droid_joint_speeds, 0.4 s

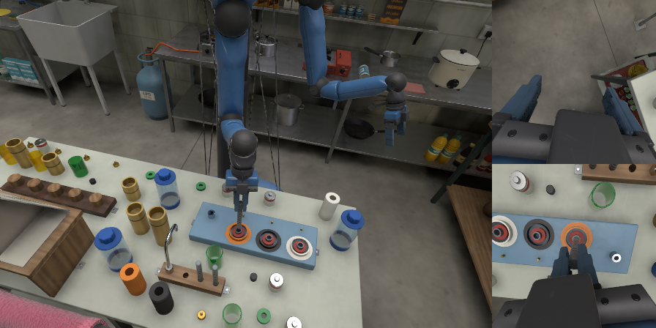R joints 38 -2 124 -2 -107 6, 368 -449 204, 18 -19 -97, -71 -70 0, 15. L joints 3 14 108 2 -97 -5, 584 235 234, 42 -2 -91, -4 -100 0, 94. Torso joints 782. Base. Camera 716 -855 925, -46 54 -70, 73 68 6

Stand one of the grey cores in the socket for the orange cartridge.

[0.00, -0.07, -0.10, 0.00, 0.19, 0.00, 1.00, 0.00, 0.00, 0.00, 0.00, 0.00, 0.00, 0.00, 0.000, 0.000, 0.000, 0.000]
